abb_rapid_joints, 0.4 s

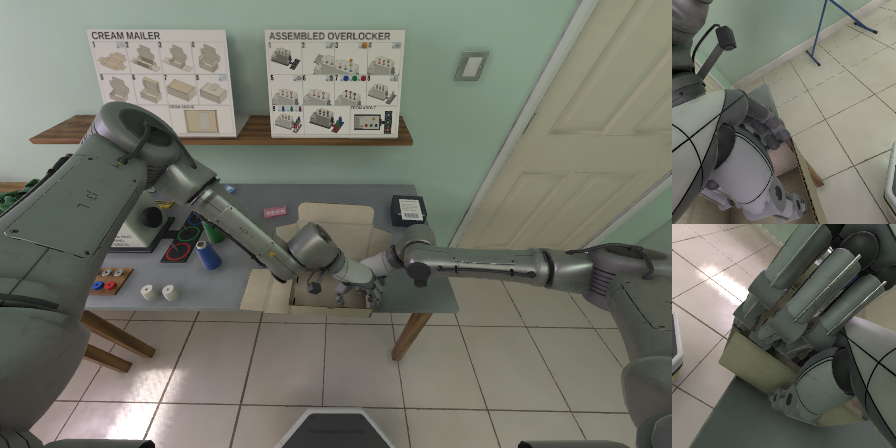R joints 49 53 -77 117 72 -42 -21, 490 -98 789, 0 -1 -100, 0 100 -1, 5, tips 17 41 133, 24 62 135, 6 63 135, -12 63 131. L joints 90 33 -125 115 18 -9 70, 423 -56 847, -12 0 -99, -4 100 0, 64, tips 12 -10 134, 25 -92 135, 7 -88 133, -11 -89 131. Torso joints 747. Base. Head 0 46. Camera 131 0 1448, 70 0 -72, 0 -100 0
T_ROB_R: MoveAbsJ [49.0,52.6,-77.0,116.7,71.6,-41.8,-20.5], vmax, fine, tool0;
T_ROB_R: g_MoveTo 5.2;
T_ROB_R: Set_thumb [17.0,41.0,133.5];
T_ROB_R: Set_index [24.3,62.1,134.9];
T_ROB_R: Set_middle [6.3,62.6,134.8];
T_ROB_R: Set_ring [-11.9,63.4,130.7];
T_ROB_L: MoveAbsJ [90.5,33.2,-124.7,115.4,17.9,-8.6,70.0], vmax, fine, tool0;
T_ROB_L: g_MoveTo 63.6;
T_ROB_L: Set_thumb [12.0,-10.4,134.1];
T_ROB_L: Set_index [25.3,-91.9,135.4];
T_ROB_L: Set_middle [7.4,-88.4,133.2];
T_ROB_L: Set_ring [-10.7,-89.4,131.0];
Set_torso [747.3];
Set_base [0.0,0.0,0.0];
Set_head [0.1,45.9];

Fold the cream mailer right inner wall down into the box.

T_ROB_R: MoveAbsJ [48.8,52.5,-77.2,116.7,71.3,-41.8,-20.5], vmax, fine, tool0;
T_ROB_R: g_MoveTo 0.0;
T_ROB_R: Set_thumb [17.9,70.0,120.5];
T_ROB_R: Set_index [22.8,48.2,129.4];
T_ROB_R: Set_middle [6.3,56.2,131.6];
T_ROB_R: Set_ring [-11.2,60.2,129.7];
T_ROB_L: MoveAbsJ [96.2,32.4,-127.4,117.4,21.3,-7.1,71.4], vmax, fine, tool0;
T_ROB_L: g_MoveTo 66.3;
T_ROB_L: Set_thumb [11.6,-10.6,134.1];
T_ROB_L: Set_index [24.7,-93.3,135.7];
T_ROB_L: Set_middle [6.0,-92.7,138.0];
T_ROB_L: Set_ring [-11.8,-98.0,131.9];
Set_torso [746.2];
Set_base [0.0,-0.1,0.0];
